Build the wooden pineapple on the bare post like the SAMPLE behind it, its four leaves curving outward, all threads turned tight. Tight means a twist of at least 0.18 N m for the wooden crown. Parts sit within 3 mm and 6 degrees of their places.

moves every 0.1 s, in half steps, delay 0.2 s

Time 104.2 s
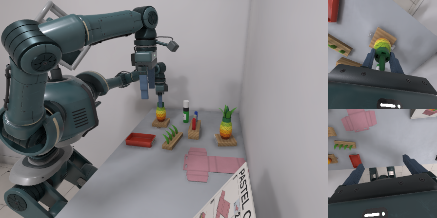C520 R483548411499600500488500401110e430507360 L489605539499600500509500600039e430574578

hold
hold
hold
L500502500501498498512
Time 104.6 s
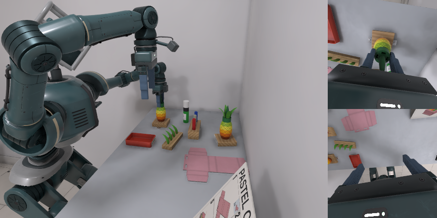C520 R483548411499600500488500401110e430507360 L489605539498600500539501592039e430573579

hold
hold
hold
L500498500500476500500
L500498500500432500500
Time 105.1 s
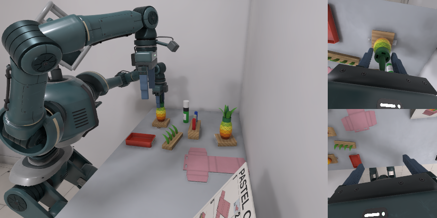C520 R483548411499600500488500401110e430507360 L489605539499600500538500592051e429573579

L500500500500400500500
L500500500500388500500
L500500500500386500500
L500500500500388500500
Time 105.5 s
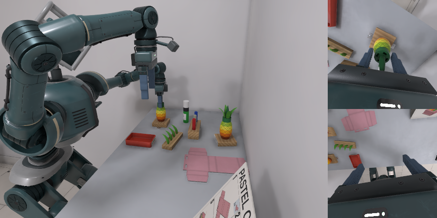C520 R483548411499600500488500401110e430507360 L489605539499600500498500600051e430573579

L500500500500386500500
L500500500500388500500
L500502500500388500500
L500502500500390500500
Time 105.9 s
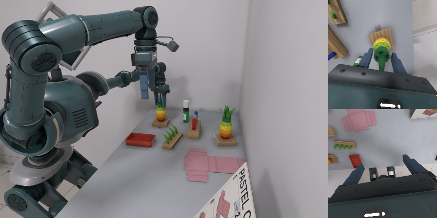C520 R483548411499600500488500401110e430507360 L489605539498600500425499566051e430573578

L500500500501388498500
L500498500501386498500
L500500500498388499500
L500500500498388499500
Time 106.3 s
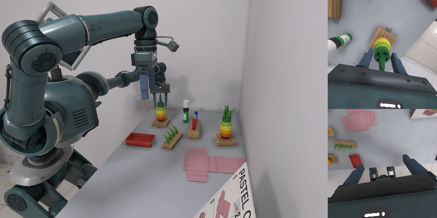C520 R483548411499600500488500401110e430507360 L489605539498600501401499490051e430573578

L500500500500388500500
L500500500500388500500e500496500
L500500500500386500500
L500500500500386500500
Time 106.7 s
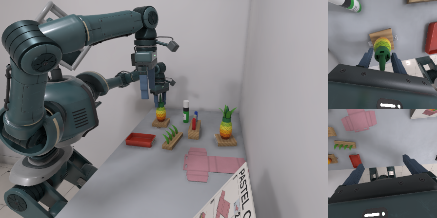C520 R483548411499600500488500401110e430507360 L489605539499600500439500421051e430574578

L500500500498388499500
L500500500498388499500
L500500500500388500500
L500500500500388500500
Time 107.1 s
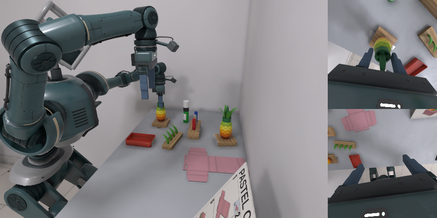C520 R483549411499600500488500401110e430507360 L489605539499600500517500401051e430573579

L500500500500388500500
L500500500500388500500
L500500500500388500500
L500500500500388500500
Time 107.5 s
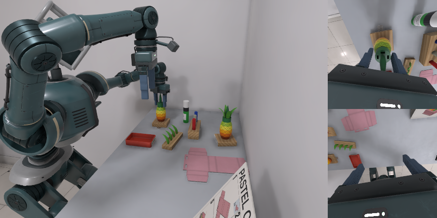C520 R483548411499600500488500401110e430507360 L489605539499600500584501445051e430573579

L500500500500388500500e499492502
L500500500501386498500
L500500500501412498500
L500500500500456500500
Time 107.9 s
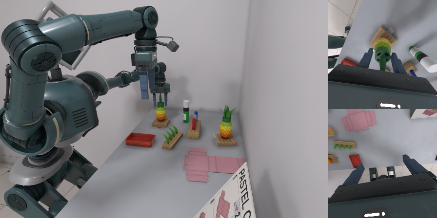C520 R483548411499600500488500401110e430507360 L489605539498600500597502524051e430573578

hold
hold
L500500500498500499483
hold
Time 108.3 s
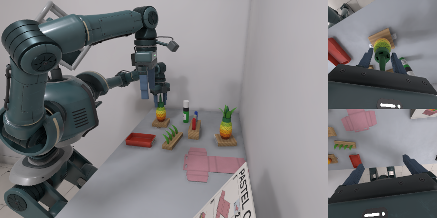C520 R483548411499600500488500401110e430507360 L489605539498600501580501560051e430573579

hold
hold
hold
hold
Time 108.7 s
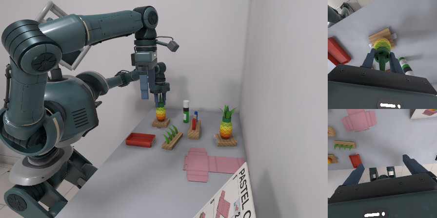C520 R483548411499600500488500401110e430507360 L489605539499600500580501560039e429572579

L500500500502526501494
L500500500502570501500
L500500500500600500500
L498500499500610500500
L498500499500612500500
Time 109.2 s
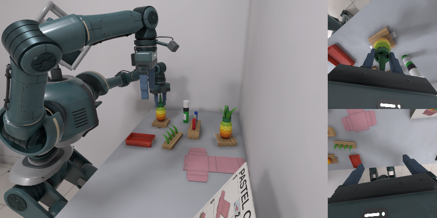C520 R483548411499600500488500401110e430507360 L489605539498600500591501540038e430573579

L498500499500612500500
L498500499500614500500
L498500499500614500500
L497502498502612501500
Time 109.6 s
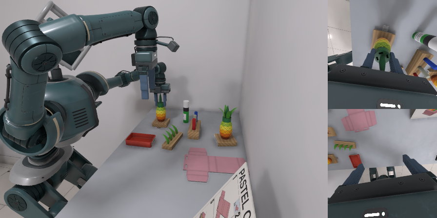C520 R483549411499600500488500401110e430507360 L489605539499600500593501462038e430573579

L496502500502612501500
L496502500501612503500
L496502500501612503500
L495502501501612503500
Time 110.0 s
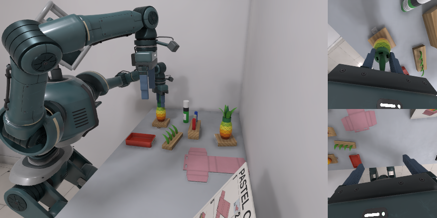C520 R483548411499600500488500401110e430507360 L489605539499600500536500407038e430573579

L496502502502614501500
L496502502502614501500
L496502502502614501500
L496502502502612501500
